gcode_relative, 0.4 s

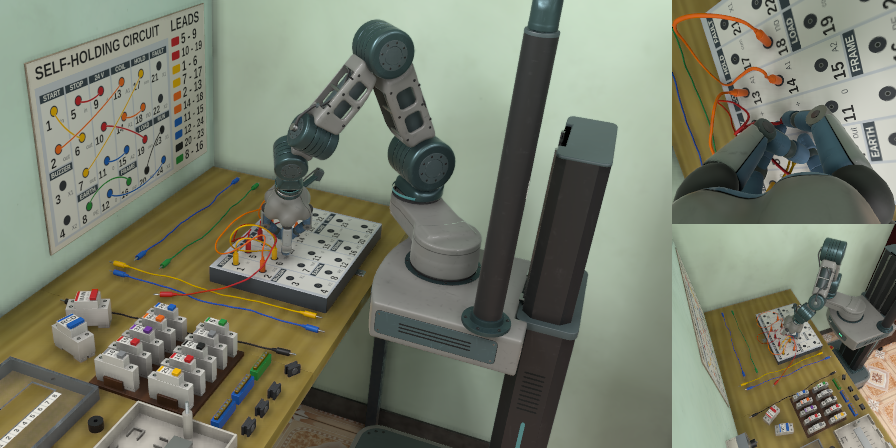R 438 -62 37, 18 -38 -91, -39 82 -42, 0, tips 0 28 121, 9 0 156, 0 42 158, -8 0 156. Base. Camera -162 1314 870, 29 -83 -47, -93 -36 6

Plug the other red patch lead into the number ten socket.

G91 G1 X-0.1 Y0.3 Z8.4
